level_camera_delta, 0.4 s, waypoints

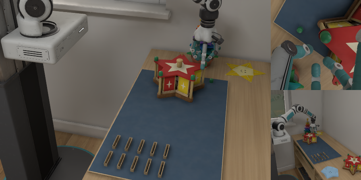R 300 663 1288, -1 100 0, -87 0 50, 27, tips 0 -22 147, 108 -36 133, 13 18 147, -13 17 146, -108 -36 133. Base. Camera 1561, 0 54 84, 100 0 0

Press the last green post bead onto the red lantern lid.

R551564499500498499501t500499500i504499496m500500500r500500500l496499496 B500500500
